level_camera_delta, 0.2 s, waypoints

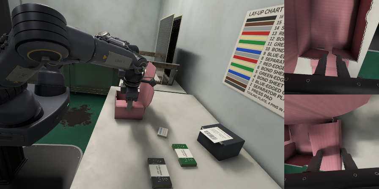R -20 317 635, -4 95 30, 15 31 -94, 45. L -46 319 825, 1 100 0, -99 1 -16, 22. Base. Camera 392, 5 37 93, 99 -14 0

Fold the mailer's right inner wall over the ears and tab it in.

R499510504498500501501 L501508501500500500501 B500500501
